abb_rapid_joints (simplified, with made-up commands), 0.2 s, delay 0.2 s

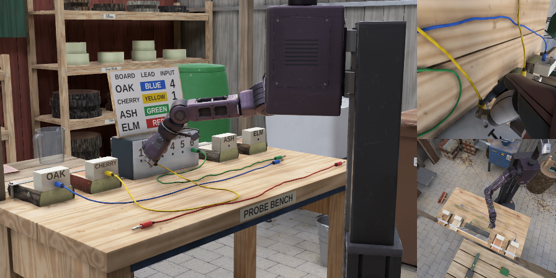R joints 21 54 -27 81 45 -50 -70, 523 -435 66, 39 -66 -64, 45 75 -50, 2, tips 14 30 105, 13 51 106, 6 38 52, -9 36 47, -19 35 42. Torso joints 821. Base. Camera -19 1269 478, 21 -96 -19, -98 -21 0
MoveAbsJ [21.1,53.8,-27.1,81.1,44.9,-49.9,-69.9], v10, fine, tool0;
g_MoveTo 2.4;
Set_thumb [13.8,29.6,104.7];
Set_index [13.2,50.8,106.0];
Set_middle [5.7,38.3,52.3];
Set_ring [-8.7,36.5,46.6];
Set_little [-18.6,35.2,42.2];
Set_torso [820.5];
Set_base [0.0,0.0,0.0];

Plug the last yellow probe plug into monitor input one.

MoveAbsJ [23.7,53.3,-28.1,77.8,48.8,-50.5,-74.6], v80, fine, tool0;
g_MoveTo 0.4;
Set_thumb [14.0,41.5,100.7];
Set_index [15.1,38.2,101.9];
Set_middle [5.7,38.4,52.3];
Set_ring [-9.1,36.0,46.2];
Set_little [-18.4,35.2,42.2];
Set_base [0.0,0.1,0.0];
